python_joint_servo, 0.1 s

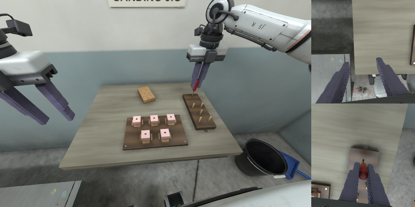R joints 106 46 -90 84 -80 103 -134, 510 -285 96, 0 0 -100, -12 -99 0, 16. L joints 113 50 -85 110 113 -106 63, 389 218 138, 0 0 -100, 0 -100 0, 57. Torso joints 196. Base. Head -12 44. Camera 150 -17 369, 70 -15 -69, -21 -98 0
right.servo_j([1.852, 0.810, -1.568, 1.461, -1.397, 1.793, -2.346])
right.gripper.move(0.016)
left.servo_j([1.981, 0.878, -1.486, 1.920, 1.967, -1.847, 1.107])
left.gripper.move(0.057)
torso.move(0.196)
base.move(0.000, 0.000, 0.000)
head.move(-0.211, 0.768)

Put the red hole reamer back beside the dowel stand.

right.servo_j([1.839, 0.814, -1.570, 1.471, -1.404, 1.780, -2.341])
right.gripper.move(0.000)
